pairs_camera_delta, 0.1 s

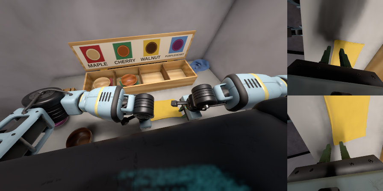R 216 101 536, -2 47 88, -19 -87 46, 28. L -2 135 512, -1 47 88, -19 -87 46, 28. Base. Head -12 55. Camera 550, 0 -57 -82

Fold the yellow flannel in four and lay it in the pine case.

R: position x=+0 y=+0 z=-1 rotation rx=-0.8 ry=+0.2 rz=-0.2 | L: position x=+1 y=+0 z=-1 rotation rx=-0.7 ry=-0.1 rz=+0.1
